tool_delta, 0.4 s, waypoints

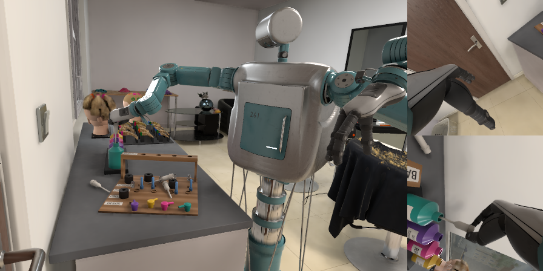R -374 249 1158, -41 50 76, -89 -3 -46, 7, tips 16 32 125, 16 63 125, 7 45 64. L 296 138 494, 0 100 0, 86 0 51, 96, tips 15 12 123, 21 -106 124, 4 -106 125. Base. Camera 476, 1 24 97, 100 -6 0

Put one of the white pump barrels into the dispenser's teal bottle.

R544499525500500500493t501507498i501494498m500500500 L500500500
